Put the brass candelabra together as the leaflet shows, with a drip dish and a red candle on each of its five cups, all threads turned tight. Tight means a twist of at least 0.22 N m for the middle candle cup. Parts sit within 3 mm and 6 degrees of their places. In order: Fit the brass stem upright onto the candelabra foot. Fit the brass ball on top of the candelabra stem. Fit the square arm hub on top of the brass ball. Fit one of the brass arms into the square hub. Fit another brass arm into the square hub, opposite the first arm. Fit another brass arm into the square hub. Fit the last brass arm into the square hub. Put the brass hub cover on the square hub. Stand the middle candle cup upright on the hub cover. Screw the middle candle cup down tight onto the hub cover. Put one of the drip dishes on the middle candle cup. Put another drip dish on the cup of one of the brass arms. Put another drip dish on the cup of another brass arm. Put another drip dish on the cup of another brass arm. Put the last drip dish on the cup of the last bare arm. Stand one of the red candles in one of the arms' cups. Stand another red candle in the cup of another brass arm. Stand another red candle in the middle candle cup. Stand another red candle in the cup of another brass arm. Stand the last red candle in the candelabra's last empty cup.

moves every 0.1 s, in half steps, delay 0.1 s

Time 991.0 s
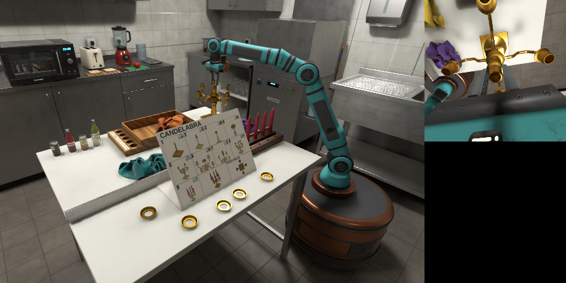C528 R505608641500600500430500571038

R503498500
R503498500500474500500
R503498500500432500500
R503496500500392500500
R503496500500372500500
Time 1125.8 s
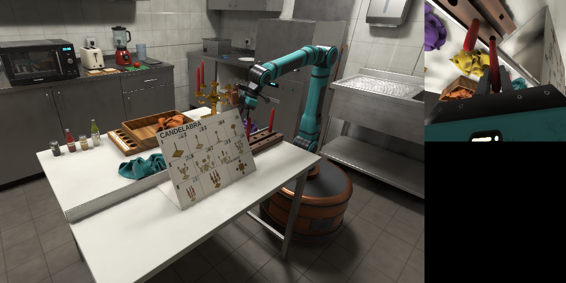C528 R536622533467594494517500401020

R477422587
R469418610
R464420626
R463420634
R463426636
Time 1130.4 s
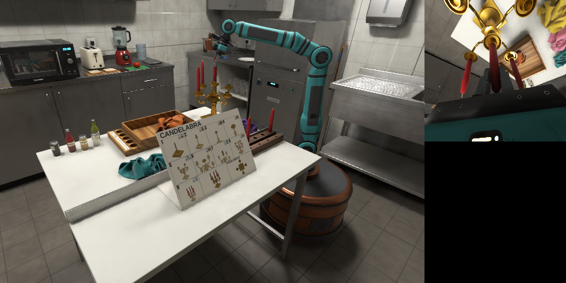C528 R504580641466594494517500401020

hold
hold
R502498500500500500520
hold
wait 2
R504496501
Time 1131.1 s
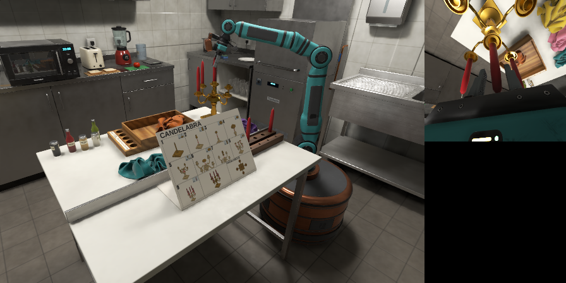C528 R504580641466594494517500401040

R506488501
R510478502
R518460503
R526442504
R531440499
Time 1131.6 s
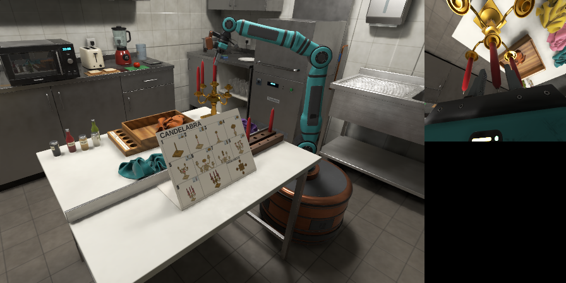C528 R505576641466594494517500401040

R536452490
R549482474500500498500
R567508455501500496500
R584532435501500492500
R597548421502500490500
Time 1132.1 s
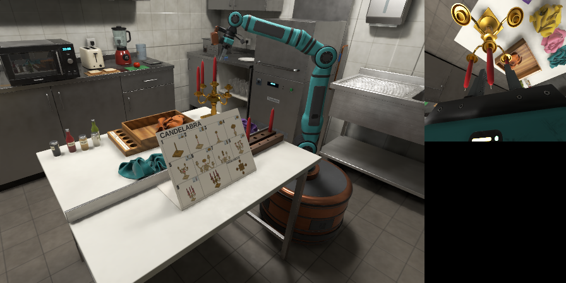C528 R515571636467594495517500401040

R604558414502500488500
R606562412502500486500
R608564411503500484500
R610564411501500484500
R610562411501500482500
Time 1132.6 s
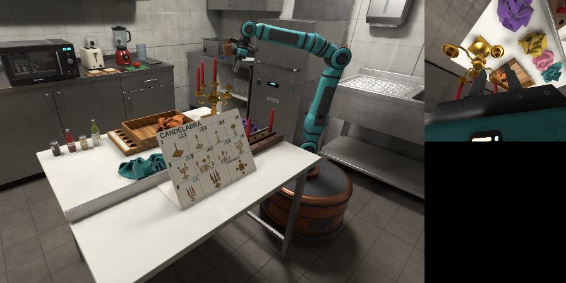C528 R536584618476597497517501401040

R610562411501500482500
R608564411501500482500
R609564409501500482500
R609562409501500484500
R609562409501500484500
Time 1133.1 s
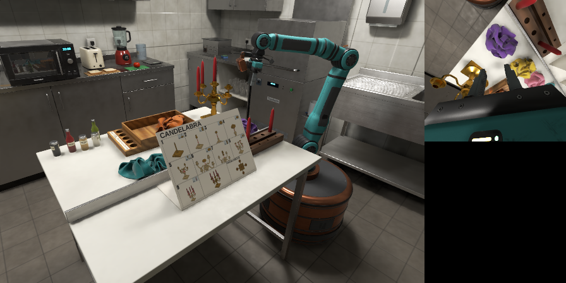C528 R559597599488599499517501401040

R608562411501500484500
R606564410500500486500
R597562419500500488500
R585560429500500490500
R561552449
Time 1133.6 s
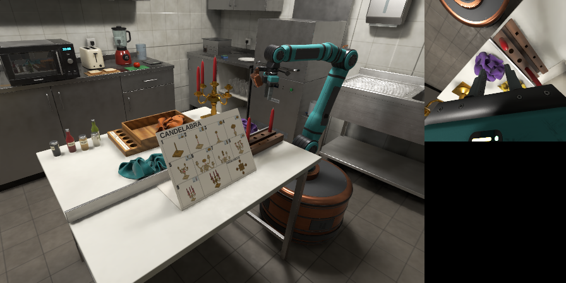C528 R580611581497600500517501401040

R538542468
R517526483
hold
hold
R502500498
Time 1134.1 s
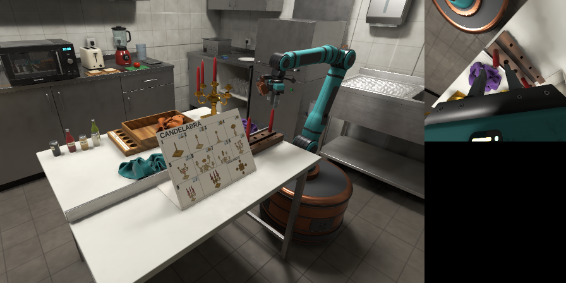C528 R587618576500600500517500401040

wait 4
R500498498
hold
hold
hold
R503512496
R503526496
R503544496
R502554498
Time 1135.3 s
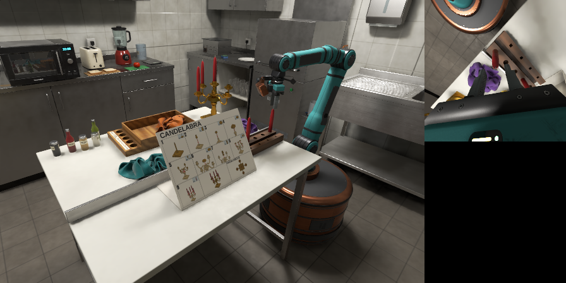C528 R587620575500600500517500401040

R502556498
R502554498
R502546498
R502538500
R502522500
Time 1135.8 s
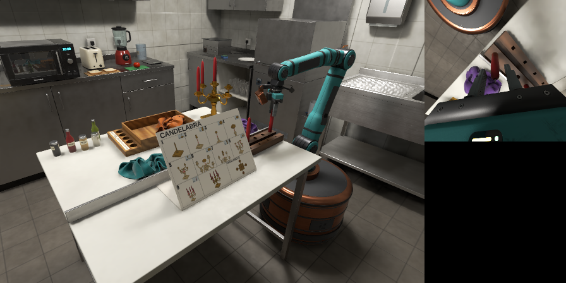C528 R587632575500600500517500401040

R502510500502500500500
R502502498
hold
hold
R502498500500500500460
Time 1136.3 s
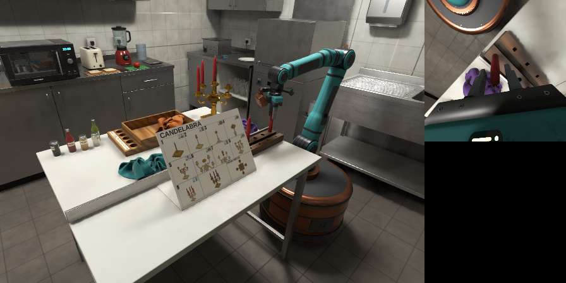C528 R587635575500600500517501401040

hold
hold
hold
R502496498
R502488498
R502474498
